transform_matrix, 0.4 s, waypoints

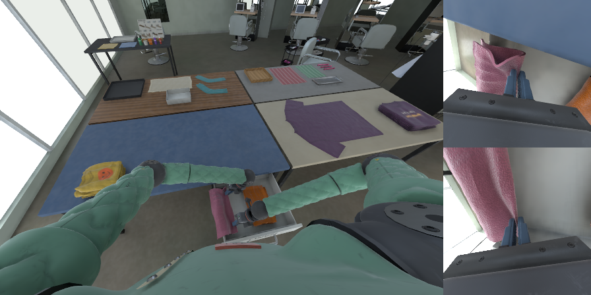R 317 -139 743, 0 55 -84, 0 -84 -55, 6. L 503 -137 742, 0 55 -84, 0 -84 -55, 6. Base. Head -12 50. Camera 137 -22 1671, 62 -13 -77, -21 -98 0
right matrix: 1.000 0.002 0.000 0.317 0.002 -0.838 0.545 -0.139 0.001 -0.545 -0.838 0.743; gripper: 0.006
left matrix: 1.000 -0.001 -0.003 0.503 0.001 -0.838 0.545 -0.137 -0.003 -0.545 -0.838 0.742; gripper: 0.006
base: 0.000 0.000 0.000
head: -0.211 0.874

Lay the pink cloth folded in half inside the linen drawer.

right matrix: 1.000 0.000 -0.002 0.317 0.001 -0.861 0.508 -0.172 -0.002 -0.508 -0.861 0.707; gripper: 0.007
left matrix: 1.000 -0.004 0.004 0.503 -0.005 -0.861 0.508 -0.171 0.001 -0.508 -0.861 0.707; gripper: 0.007
